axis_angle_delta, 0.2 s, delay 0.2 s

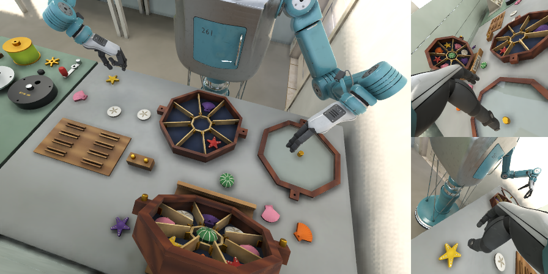R 330 -352 83, -5 1 -100, -17 98 2, 22, tips 15 21 124, 15 73 125, 6 44 75. L 480 354 132, 0 0 -100, -71 71 0, 96, tips 15 12 123, 21 -106 124, 4 -106 125. Base. Camera 885 115 629, -54 -8 -84, -26 96 7

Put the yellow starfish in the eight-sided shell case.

right position: -0.6 -4.6 -2.2; rotation: 0.00 -0.16 0.99 16.3; gripper: 2.2; thumb: 0.0 -0.1 0.0; index: 0.0 0.0 0.0; middle: -0.1 0.0 0.0
